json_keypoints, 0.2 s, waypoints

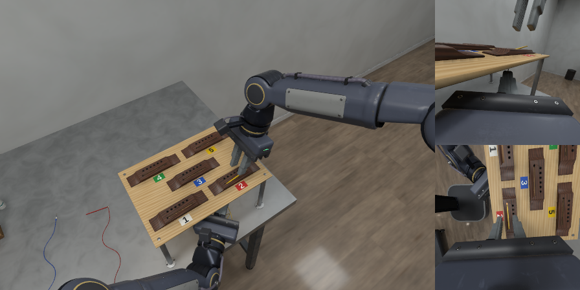R 546 -44 235, -2 27 -96, 100 7 0, 22. L 544 -6 128, 70 -71 10, -71 -70 0, 0. Camera 211 187 800, 57 -30 -76, -49 -87 -3
{"right": {"points": [548.5, -76.8, 350.7, 525.1, -45.8, 235.2, 566.8, -42.6, 235.2]}, "left": {"points": [460.2, 78.8, 115.5, 536.7, -13.4, 127.7, 550.9, 0.7, 127.7]}}

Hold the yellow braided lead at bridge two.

{"right": {"points": [549.4, -76.5, 349.8, 526.1, -45.4, 234.4, 567.8, -42.3, 234.4]}, "left": {"points": [461.2, 80.4, 115.6, 536.6, -12.7, 127.8, 551.3, 1.5, 127.8]}}
